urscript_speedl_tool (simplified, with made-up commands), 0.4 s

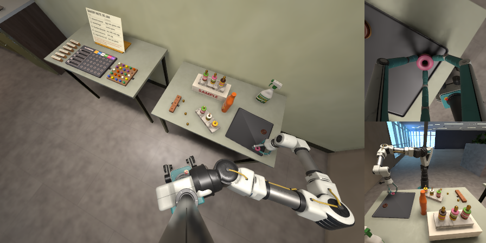R 615 1016 163, 0 100 0, -55 0 -83, 40, tips 0 -27 199, 23 13 199, -23 13 199. Base. Camera 1038, -1 93 37, 100 1 0

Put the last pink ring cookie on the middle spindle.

speedl(in_tool([-0.188, 0.000, -0.097, 0.00, 0.00, 0.00]), a=5)
rq_move(219)
set_thumb([0.000, 0.005, -0.001])
set_index([-0.005, -0.003, -0.001])
set_middle([0.006, -0.002, -0.001])
set_base([0.000, 0.000, 0.000])
